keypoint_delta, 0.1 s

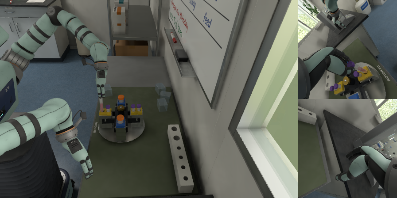R -191 601 402, 0 100 0, 63 0 -77, 60, tips 12 3 105, 17 75 105, 3 75 105. L -199 575 770, -1 100 -3, -24 3 97, 11, tips 14 -27 104, 18 -54 105, 3 -47 105. Base. Camera 801, 2 61 79, 100 -4 0

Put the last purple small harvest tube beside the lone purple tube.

R500501500503499496497499503t500500500m500500500 L500528499503501491498501511t503481493i499517493m500502499 B500500500
